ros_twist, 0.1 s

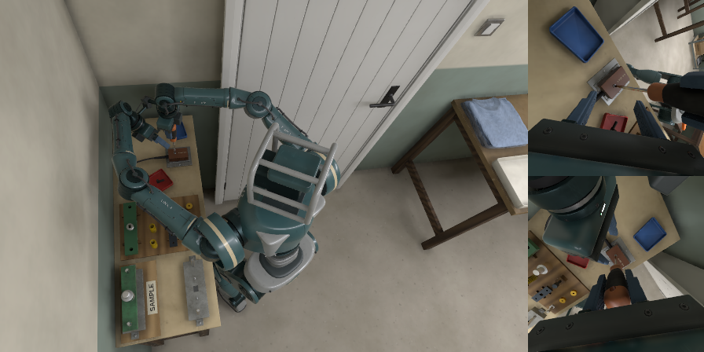R 511 89 195, 1 -1 -100, 64 -77 1, 33. L 541 123 108, -40 -42 -81, -87 -11 49, 66. Base. Camera -178 415 1307, 27 -39 -88, -63 -76 15

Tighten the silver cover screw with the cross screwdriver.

right_twist: {linear: {x: 0.004, y: -0.002, z: 0.000}, angular: {x: 0.00, y: 0.00, z: -2.22}}
right_gripper: {position: 0.000}
left_twist: {linear: {x: 0.000, y: 0.000, z: 0.000}, angular: {x: 0.00, y: 0.00, z: 0.00}}
left_gripper: {position: 0.066}
cmd_vel: {linear: {x: 0.000, y: 0.000}, angular: {z: 0.00}}
